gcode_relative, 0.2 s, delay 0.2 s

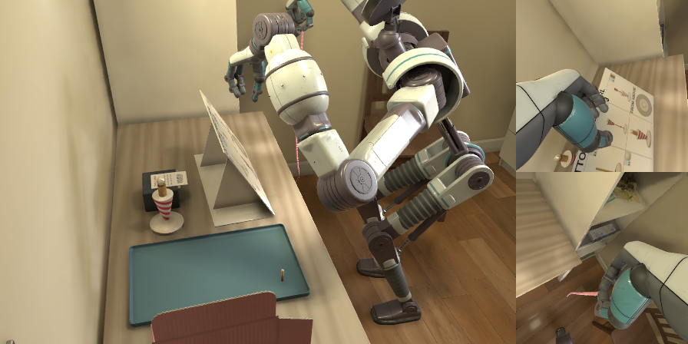R 436 -191 1176, -24 19 -95, 62 -73 -30, 0, tips 24 47 134, 28 66 136, 9 55 81. L 628 247 1135, 0 0 -100, -77 64 0, 37, tips 21 -30 153, 34 -87 155, 9 -86 155. Base. Camera 568 1560 1759, 2 -82 -57, -100 -2 0

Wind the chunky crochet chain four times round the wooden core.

T2 G91 G1 X0.0 Y0.0 Z0.0 A0.0 B0.0 C0.0 S36.5
M100 (base) -6.9 28.7 2.6
